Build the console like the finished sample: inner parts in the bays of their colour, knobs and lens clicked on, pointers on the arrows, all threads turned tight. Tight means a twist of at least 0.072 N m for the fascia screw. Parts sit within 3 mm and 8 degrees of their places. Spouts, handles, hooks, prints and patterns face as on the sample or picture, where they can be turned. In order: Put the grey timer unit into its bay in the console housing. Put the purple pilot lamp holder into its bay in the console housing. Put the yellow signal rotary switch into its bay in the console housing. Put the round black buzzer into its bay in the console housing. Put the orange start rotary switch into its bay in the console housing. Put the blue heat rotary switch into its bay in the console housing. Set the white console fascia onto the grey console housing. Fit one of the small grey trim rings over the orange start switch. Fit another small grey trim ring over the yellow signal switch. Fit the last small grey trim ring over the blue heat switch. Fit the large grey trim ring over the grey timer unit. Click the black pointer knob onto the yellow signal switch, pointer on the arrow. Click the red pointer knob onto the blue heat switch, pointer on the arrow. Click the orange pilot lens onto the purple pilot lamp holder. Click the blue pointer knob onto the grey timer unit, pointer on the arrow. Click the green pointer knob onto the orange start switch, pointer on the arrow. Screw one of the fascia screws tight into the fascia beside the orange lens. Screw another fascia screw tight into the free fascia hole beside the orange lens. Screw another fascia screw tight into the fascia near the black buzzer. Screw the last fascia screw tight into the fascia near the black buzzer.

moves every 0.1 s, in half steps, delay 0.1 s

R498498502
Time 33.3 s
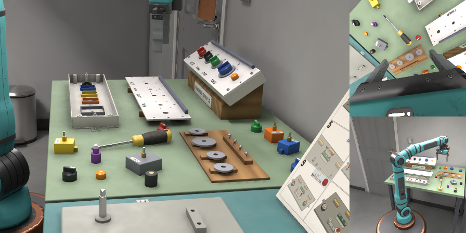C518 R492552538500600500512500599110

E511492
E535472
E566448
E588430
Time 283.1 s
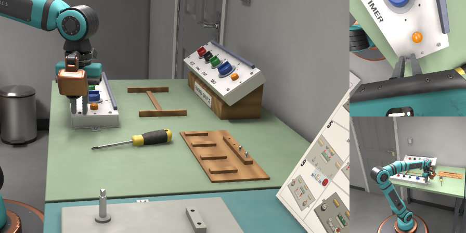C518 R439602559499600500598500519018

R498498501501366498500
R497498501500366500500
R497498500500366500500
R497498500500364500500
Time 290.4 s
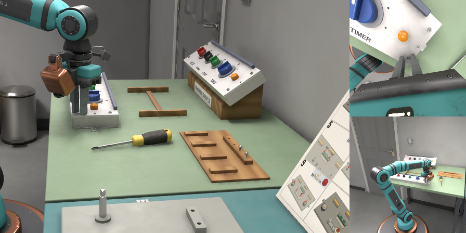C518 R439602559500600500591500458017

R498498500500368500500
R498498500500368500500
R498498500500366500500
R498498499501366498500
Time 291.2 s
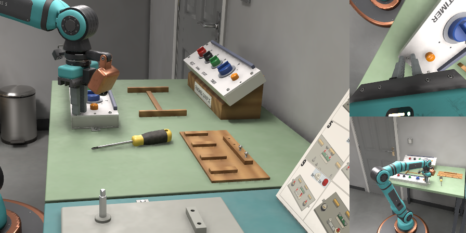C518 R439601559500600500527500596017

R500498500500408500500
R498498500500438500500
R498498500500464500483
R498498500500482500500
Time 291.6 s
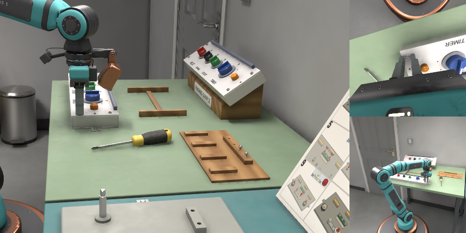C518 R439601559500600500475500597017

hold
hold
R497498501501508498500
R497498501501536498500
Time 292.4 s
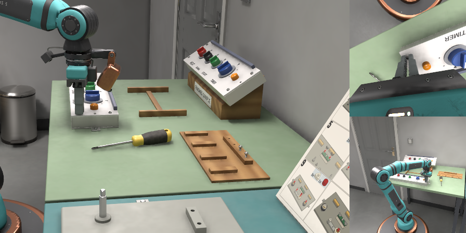C518 R439601559500600500514500599007

R498498500500636500500
R498498501500636500500
R498498501500636500500
R497498500500636500500
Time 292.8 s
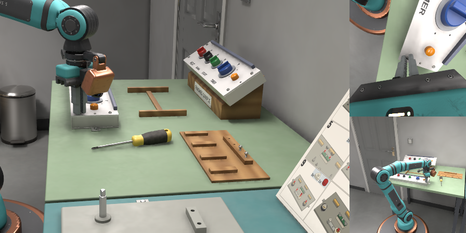C518 R439601559500600500582500557007

R497498501500636500500
R497498501500636500500
R498498500500636500500
R498498500500636500500
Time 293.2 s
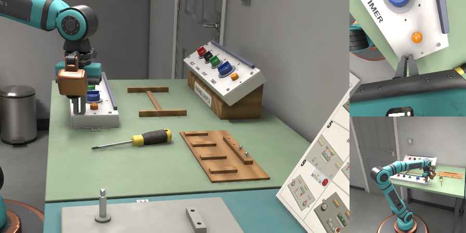C518 R439602559500600500599500489007

R498498501500632500500
R498498501501618502500
R497498500501594501500
R497498500502558501500
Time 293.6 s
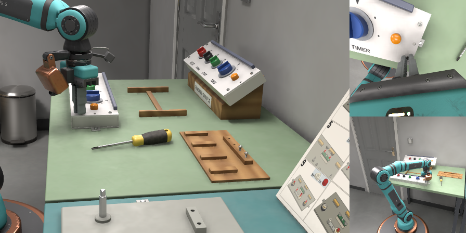C518 R439602559500600500555500417007

hold
hold
hold
R497498501500500500510
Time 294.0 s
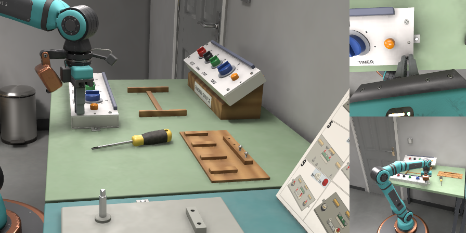C518 R439602559500600500540500408007

hold
hold
R498498499500480500500
R498498499500446500500
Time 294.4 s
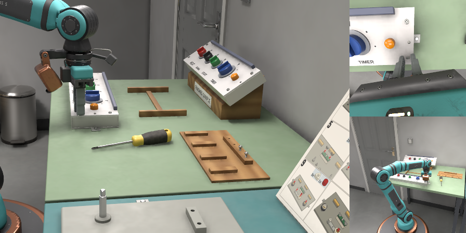C518 R439602559500600500540500408017

R498498499500410500500
R499498502500384500500
R499498502500372500500
R498498501500366500500
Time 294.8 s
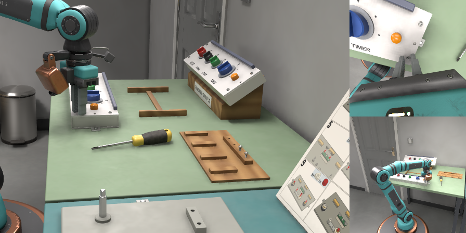C518 R439601559500600500582500442017

R497498499500366500500
R498498501499364498500
R498498500500364498500
R498498500500364498500
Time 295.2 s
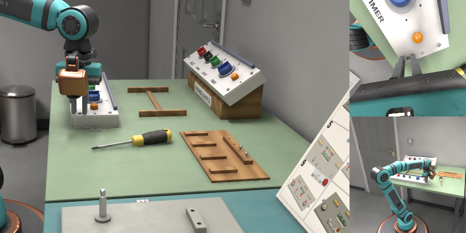C518 R439601559499600500599501510017

R498498499500370500500
R498500499500386500500
R499498502500408500500
R498498501500438500500
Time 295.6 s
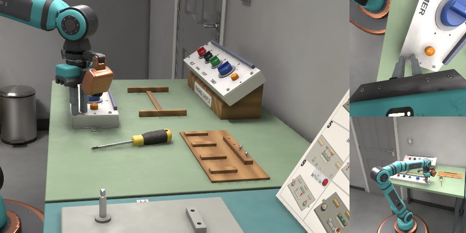C518 R439602559500600500557500582017

R498498501500464500483
R497498499500484500500
hold
hold
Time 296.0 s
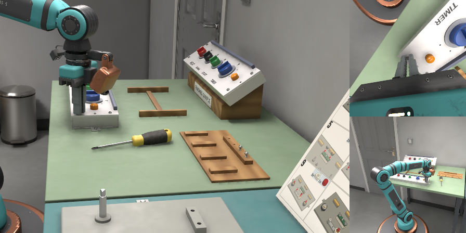C518 R439601559500600500537500593008

R500498500500510500500
R500498500500540500500
R500498500500576500500
R498498501500608500500
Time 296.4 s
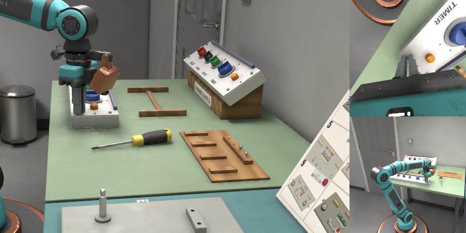C518 R439601559500600500543500590007

R498498501500624500500
R497498500500630500500
R498498499500632500500
R498498499500634500500
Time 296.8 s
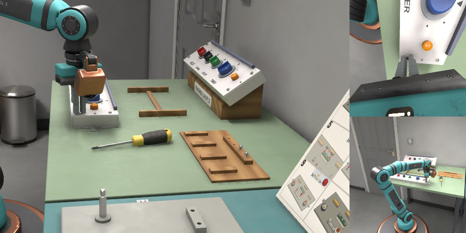C518 R439601559500600500595500532007

R498498500498634500500
R498498500498634500500
R498498500500634500500
R498498501501626502500
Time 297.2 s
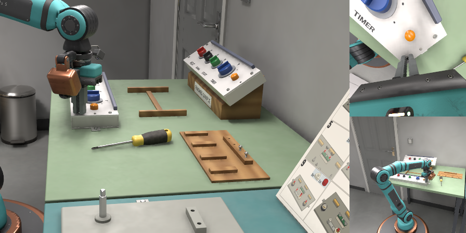C518 R439601559500600500589499454008

R498498501501612502500
R499498501501584501500
R497498500500550500500
hold
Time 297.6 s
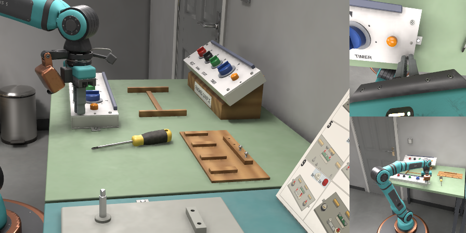C518 R439601559500600500548500412007

hold
hold
R497498501500500500510
hold
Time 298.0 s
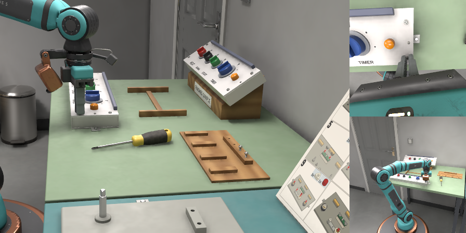C518 R439601559500600500539500408007

hold
hold
R498488499500498500500
R503476499500496500500
R518466493500482500500
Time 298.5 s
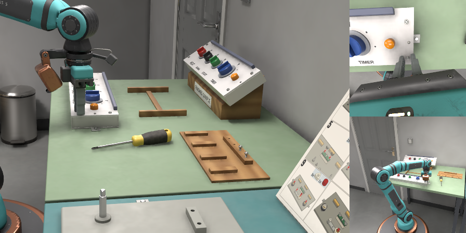C518 R439601559500600500540500408017

R540468485500466500500
R573476470500438500500
R600484459500416500500
R623492450500398500500
